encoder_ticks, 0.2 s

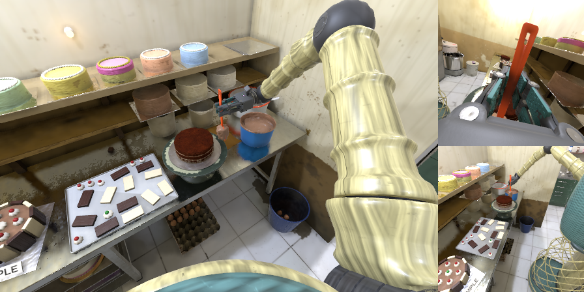R joints 120 25 1 77 -123 95 41, 816 -270 1180, -11 99 -10, 99 11 0, 18. Torso joints 789. Base. Camera 129 -28 1642, 69 -23 -69, -32 -95 0
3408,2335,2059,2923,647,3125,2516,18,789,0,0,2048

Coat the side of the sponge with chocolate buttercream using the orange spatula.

3373,2334,2084,2870,645,3184,2537,0,789,0,0,2048
